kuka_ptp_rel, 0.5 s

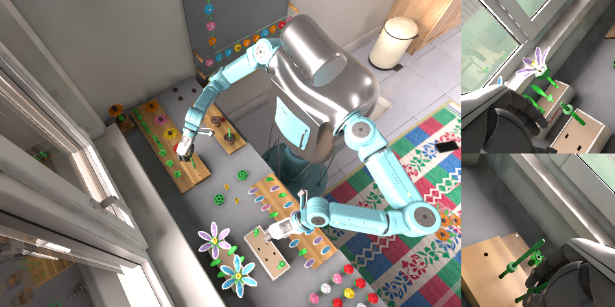R joints 38 36 -33 105 31 -72 23, 552 -213 71, 0 0 -100, 97 25 0, 6, tips 15 35 124, 24 56 125, 6 57 125. L joints 78 81 -71 128 63 -58 39, 471 311 203, 0 0 -100, -97 25 0, 28, tips 15 -25 124, 24 -68 126, 6 -68 125. Torso joints 228. Base. Camera 705 420 1248, -24 -40 -88, -82 57 -3

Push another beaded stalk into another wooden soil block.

R: PTP_REL {A1 5.66, A2 1.69, A3 2.29, A4 4.80, A5 6.87, A6 -8.47, A7 -1.30}
R: GRIP(0.0)
L: GRIP(27.6)
